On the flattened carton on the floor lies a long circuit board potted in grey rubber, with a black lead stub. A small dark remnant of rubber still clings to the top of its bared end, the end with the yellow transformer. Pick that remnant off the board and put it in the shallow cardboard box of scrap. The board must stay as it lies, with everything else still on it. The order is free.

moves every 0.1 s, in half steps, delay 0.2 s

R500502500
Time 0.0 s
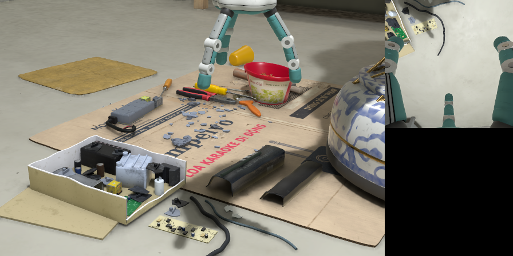C521 R518553450500600500529500404142t500418647i571541647m429541647e572491485

hold
R500502500
R498504509t500511500i491495500m509495500
R495506522t500512500i490494500m510494500
R492510545t500511500i491495500m509495500
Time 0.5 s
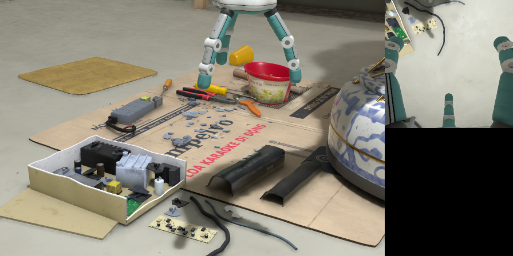C521 R518553450500600500529500404142t500420647i569540647m431540647e573491485

R485514569500500502500t500507499i491495499m509495499
R480518595t500506500i491495500m509495500e518520527
R474522614t500505500i491495500m509495500
R474528629502500502500t500506500i490494500m510494500e511526541
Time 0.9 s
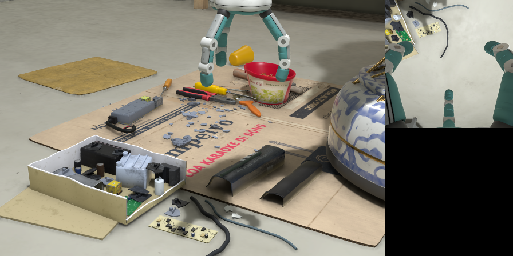C521 R517554458499600500530500404117t500433647i557533647m443533647e574493487

R471530638503502503500t500507500i490494500m510494500e509522541
R472530640t500508500i490494500m510494500e509512541
R472528641505502503500t500508500i490494500m510494500e501516541
R474532641t500508500i490494500m510494500e494524544
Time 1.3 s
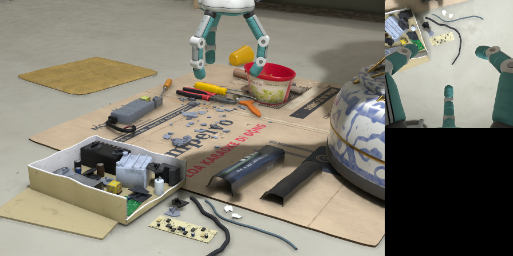C521 R512558481497600500529500404091t500442647i544526647m456526647e576497495

R474530639505500503500t500508500i490494500m510494500e488530546
R472528640503500503500t500508500i489494500m511494500e484522547
R472530640503500503500t500511500i490494500m510494500e482516547
R472530640t500512500i495497500m505497500e476518550
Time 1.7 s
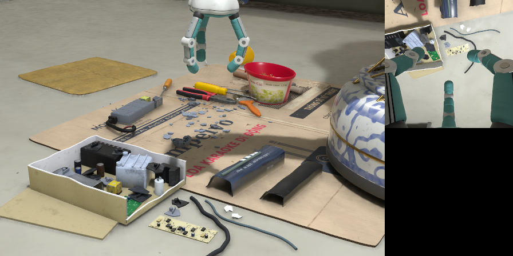C521 R508562501496600501529502404070t500450647i534520647m466520647e575500500

R472530640503502503500t500512500i496498500m504498500e471524554
R471530638t500509500i499499500m501499500e468532558
R474530639503500503500t500508497i487493495m513493495e465536563
R474532639503500503500t500504500i499499500m501499500e464538568
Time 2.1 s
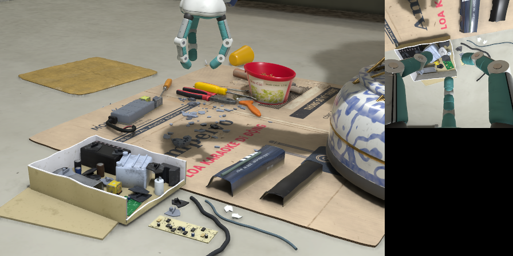C521 R503567524494600502528503404049t500464647i527515647m473515647e571503509

R474532641t500510497i488493495m512493495e462534570
R474532639503502503500t500500501i505503502m495503502
R472530640t500499501
R471530638503502503500t500497502
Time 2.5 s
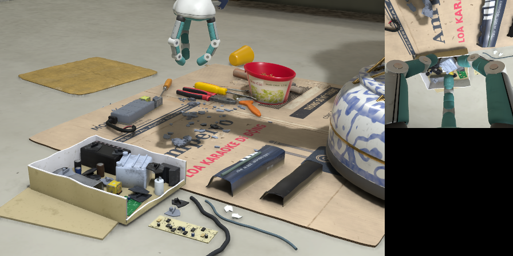C521 R499572546493600502528504404031t500473645i519511644m481511644e565509520

R471532638e455532582
R473534637503500503500e457530583
R473534637e458528587
R473534637503500503500e459528591
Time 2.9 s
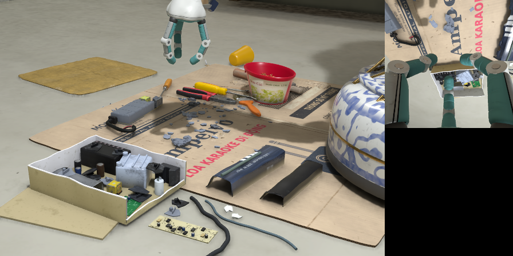C521 R494577569491600504527506404042t500471647i525514647m475514647e557515533

R474536639503502503500e460528595
R473538637e462528597
R473540637501502504500e463526600
R473540637e466526604
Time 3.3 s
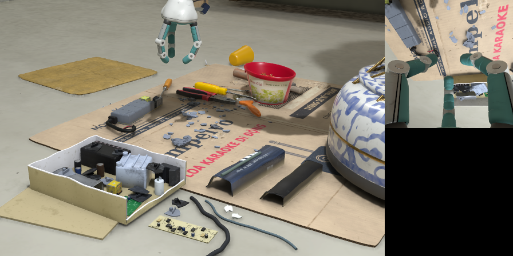C521 R489583594490599505527507404042t500471647i525514647m475514647e548521552

R473542637503500503500e468524605
R472544633503500503500e471522607
R472548633e473522610
R474552633501502506500e478524613
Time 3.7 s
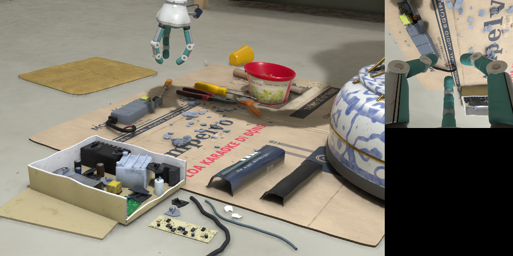C521 R484590616489599506527508404042t500471647i525514647m475515647e542525570

R475562628e487528618
R477568618
R481574600501500504500
R483574582
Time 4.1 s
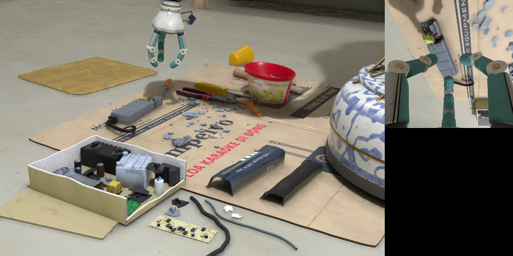C521 R480599637487599506526509404042t500471647i525515647m475515647e538529589

R489574554501500504500
R493568532
R495554515
R497540507
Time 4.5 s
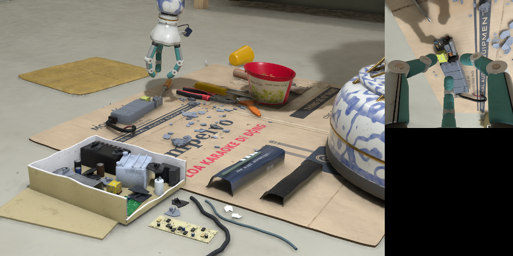C521 R478609648486599506526510404042t500471647i525515647m475515647e538532600

R498524502502500502500
R498510500
hold
hold
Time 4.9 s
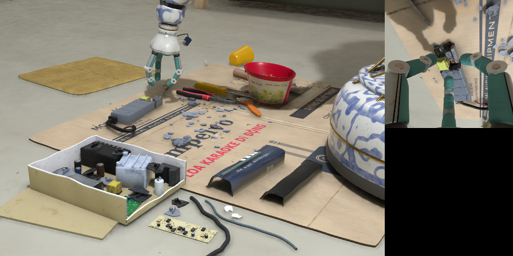C521 R478615650485599507525511404042t500471647i525515647m475515647e539534603

hold
hold
R498506500
hold
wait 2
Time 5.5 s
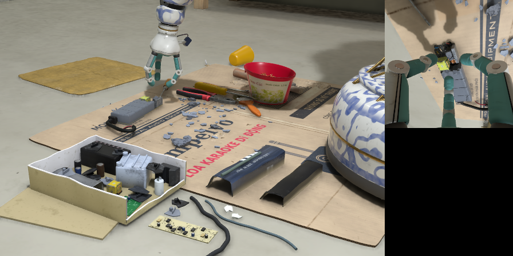C521 R477615649485599507525511404042t500471647i525515647m475515647e539535603

hold
hold
hold
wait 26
Rt500510500i490494500
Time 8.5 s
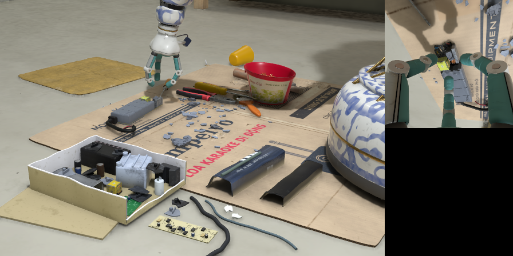C521 R477615649485599507525511404042t500471647i525515647m475515647e539535603

Ri489494501
Ri488493500
Ri486492498
Ri488493497
Ri491495497
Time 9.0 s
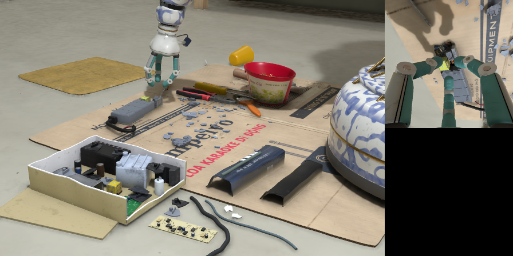C521 R477615649485599507525511404028t500480647i515508647m475515647e539535603

hold
hold
hold
hold
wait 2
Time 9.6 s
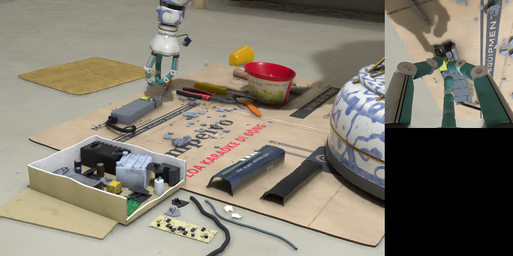C521 R477615649485599507525511404020t500481647i504502644m475515647e539535603

hold
hold
hold
hold
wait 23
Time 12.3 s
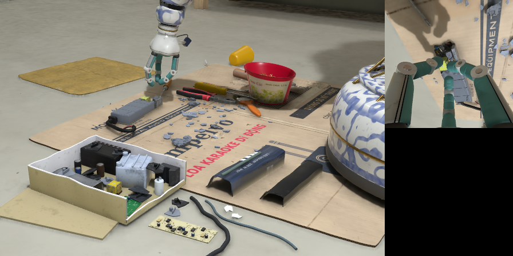C521 R477615649485599507525511404020t500481647i504502644m475515647e539535603

hold
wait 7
Ri494496494
hold
Ri495497495
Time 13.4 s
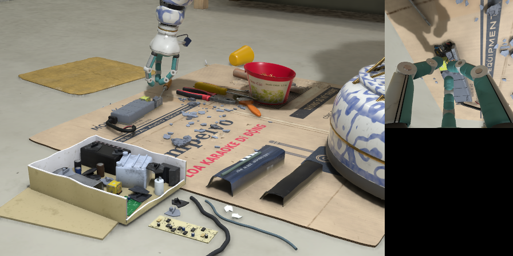C521 R477615649485599507525511404019t500481647i504502644m475515647e539535603

hold
hold
hold
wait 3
R500506500
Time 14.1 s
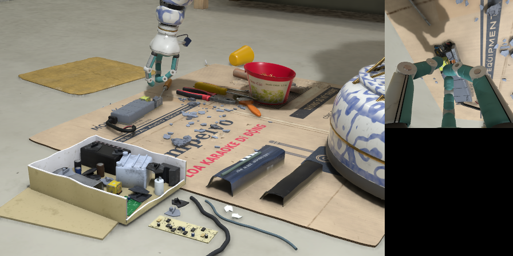C521 R477615649485599507525511404018t500481647i498499638m475515647e539535603

R500518500
R500532500
R500544500
R500550500
R500548500
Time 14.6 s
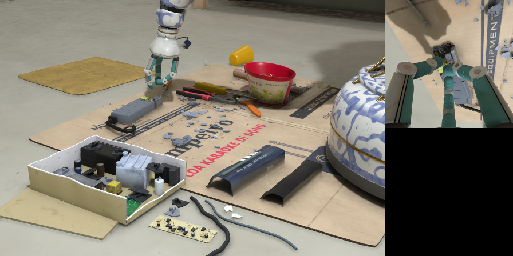C521 R477618649485599507525511404018t500481647i498499638m475515647e539535604

R500540500
R500526498
R502516498
hold
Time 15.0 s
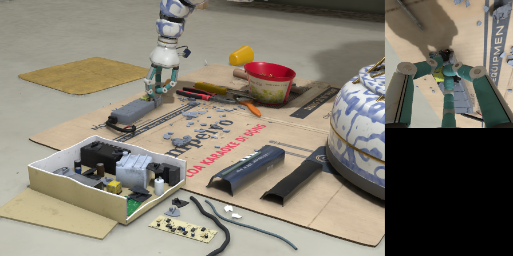C521 R477625650485599507525511404018t500481647i498499638m475515647e539537606

hold
hold
hold
hold
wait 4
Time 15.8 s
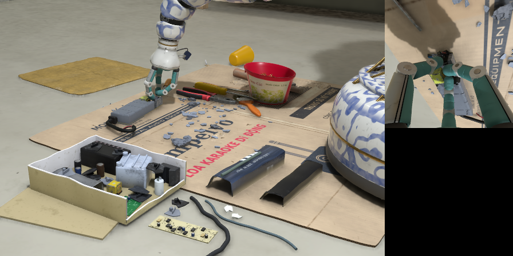C521 R477626649485599507525511404018t500481647i498499638m475515647e539538607

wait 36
Ri504503504
hold
hold
hold
hold
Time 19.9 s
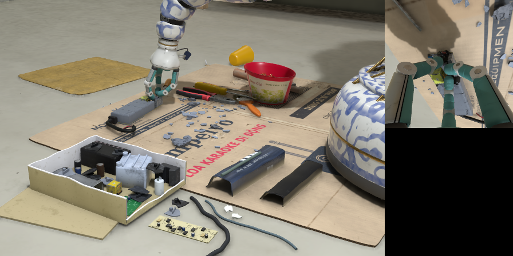C521 R477626649485599507525511404017t500481647i501501641m475515647e539538607

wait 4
R498508500
R498512500
R500514500
R500514500
R500516500i501500502
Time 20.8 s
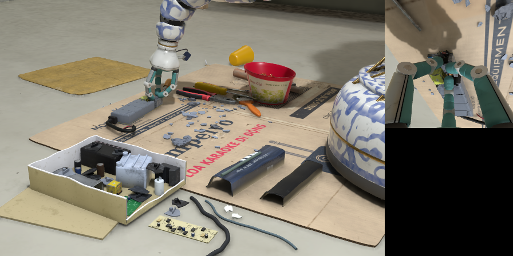C521 R477626650485599507525511404018t500481647i502501642m475515647e539538607

R500514500i503501504
R500514500i506503506
R500514500i508504507
Ri511506508
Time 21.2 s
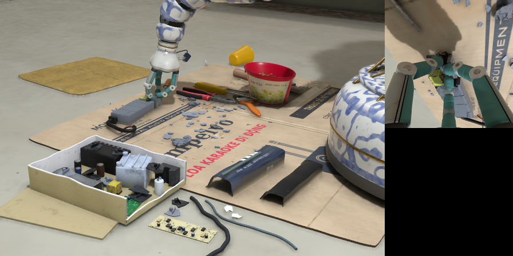C521 R477627649485599507525511404017t500481647i499499640m475515647e539538607

Ri514507509
Ri517509510
Ri519510510
Ri521512510
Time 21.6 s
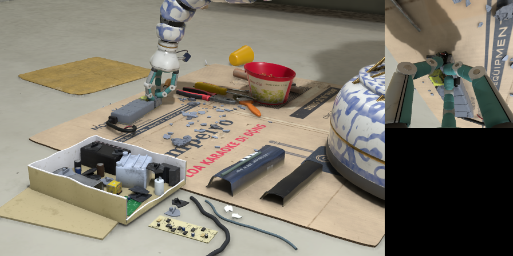C521 R477627650484598507525511404017t500481647i499499641m475515647e539538607

Ri522512511
Ri522513510
hold
Ri521512510
Ri519511510
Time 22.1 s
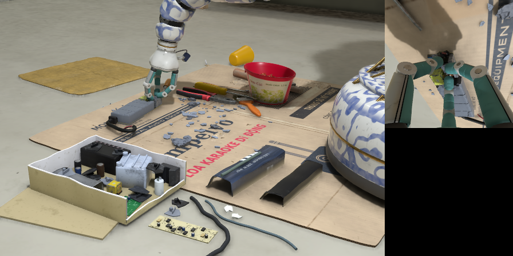C521 R477627650484598507525511404017t500481647i501501641m475515647e539538608

Ri517510509
Ri516509509
Ri514508509
Ri513507508
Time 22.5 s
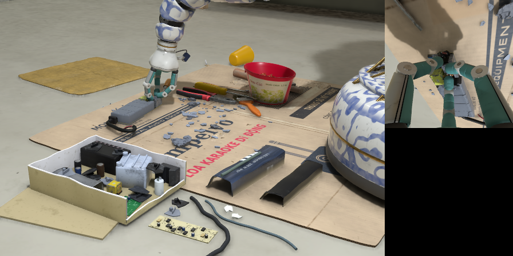C521 R477627650484598507525511404017t500481647i502501641m475515647e539538608

Ri511507508
Ri511506508
Ri510506508
Ri510506508
hold
Ri511507508
Ri512507509
Ri513508509
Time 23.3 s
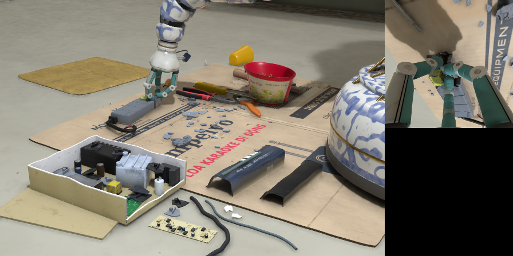C521 R477627650484598507525511404017t500481647i500500640m475515647e539538607

Ri514508509
Ri516509509
Ri517510510
Ri518510510
Ri519510510
Ri520511510
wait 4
Ri518510509
Ri517510509
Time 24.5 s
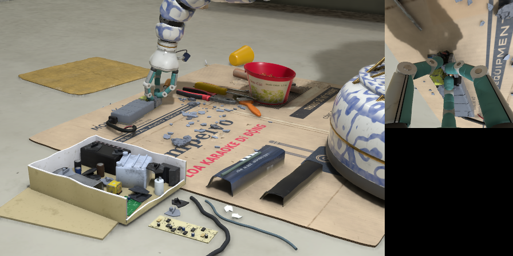C521 R477627650484598507525511404017t500481647i501501641m475515647e539538608

Ri517509509
Ri515509509
Ri514508509
hold
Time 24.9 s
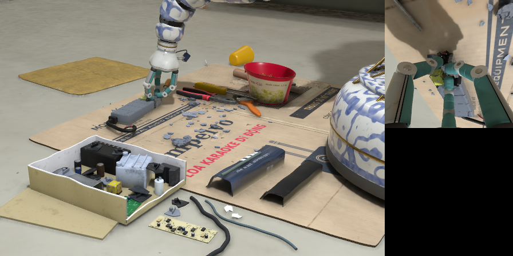C521 R477627650484598507525511404017t500481647i501500640m475515647e539538608

Ri513507509
Ri512507508
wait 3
Ri513508509
hold
hold
Ri514508509
hold
Ri515509509
Ri516509509
hold
Ri517510510
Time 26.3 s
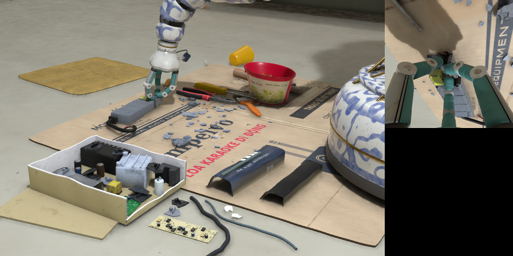C521 R477627650484598507525511404016t500481647i500500641m475515647e539538608

Ri518510510
Ri519511510
Ri520512510
Ri521512510
Ri521513510
